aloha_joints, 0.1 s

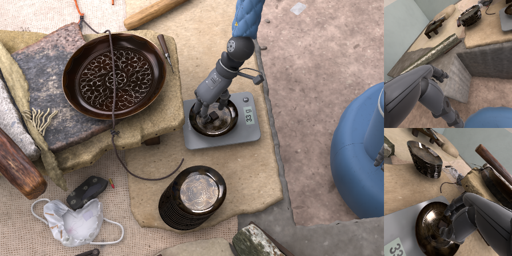R joints 17 65 -48 86 6 -27 82, 452 -507 62, 0 0 -100, 95 -31 0, 32, tips 17 24 123, 26 74 124, 6 72 124, -13 40 65. L joints 11 7 -72 106 -32 -88 70, 285 -43 111, -7 0 -100, -100 0 7, 96, tips 17 13 122, 29 -106 123, 6 -107 125, -18 -107 121. Torso joints 195. Camera 1073 64 1420, -34 -37 -86, -63 77 -8
[0.193, 0.115, -1.260, 1.847, -0.550, -1.535, 1.230, 1.00, 0.017, 0.013, 0.122, 0.029, -0.106, 0.123, 0.006, -0.107, 0.125, -0.018, -0.107, 0.121, 0.292, 1.143, -0.841, 1.505, 0.113, -0.480, 1.426, 0.33, 0.017, 0.024, 0.123, 0.026, 0.074, 0.124, 0.006, 0.072, 0.124, -0.013, 0.040, 0.065, 0.195]

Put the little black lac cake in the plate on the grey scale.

[0.193, 0.115, -1.260, 1.847, -0.550, -1.535, 1.230, 1.00, 0.017, 0.013, 0.122, 0.029, -0.106, 0.123, 0.006, -0.107, 0.125, -0.018, -0.107, 0.121, 0.139, 1.223, -0.723, 1.686, -0.043, -0.555, 1.583, 0.41, 0.017, 0.019, 0.124, 0.026, 0.074, 0.124, 0.006, 0.075, 0.125, -0.013, 0.040, 0.067, 0.195]
